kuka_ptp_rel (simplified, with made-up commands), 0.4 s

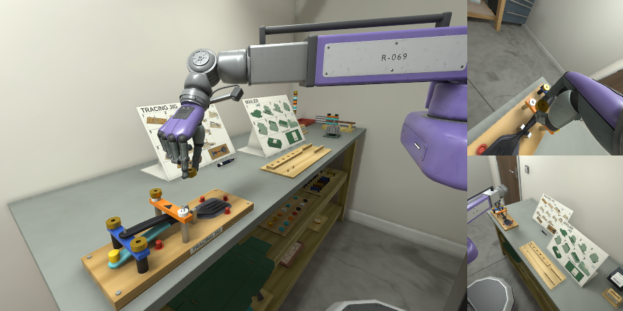R joints -21 88 97 35 -78 -77, 566 317 178, 0 -1 -100, -6 100 -1, 6, tips 15 28 122, 15 66 123, 7 33 73, -8 28 67, -16 31 58. Torso joints 704. Base. Camera 282 664 358, 43 -84 -32, -89 -46 -1

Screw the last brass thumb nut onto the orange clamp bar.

PTP_REL {A1 -2.68, A2 -3.95, A3 22.7, A4 1.06, A5 3.33, A6 -3.12}
GRIP(0.0)
